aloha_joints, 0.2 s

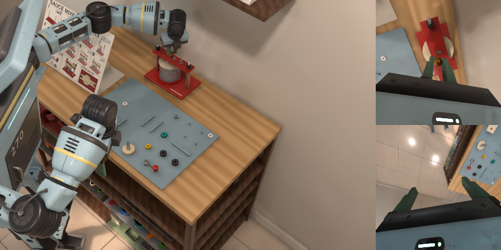R joints 110 25 -69 94 -76 115 -106, 418 -112 398, 0 1 -100, 0 100 1, 110. L joints 103 57 -101 51 82 -92 -67, 487 629 188, -13 22 -97, 87 49 0, 21. Torso joints 513. Base. Camera 710 -813 1450, -6 63 -77, 99 15 5
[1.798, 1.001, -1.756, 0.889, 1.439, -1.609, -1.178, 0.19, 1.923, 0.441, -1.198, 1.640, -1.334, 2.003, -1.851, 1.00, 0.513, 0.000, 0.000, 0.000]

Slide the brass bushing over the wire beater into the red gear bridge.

[1.790, 1.019, -1.753, 0.886, 1.436, -1.598, -1.196, 0.11, 1.923, 0.440, -1.198, 1.641, -1.333, 2.003, -1.850, 1.00, 0.513, 0.000, 0.000, 0.000]
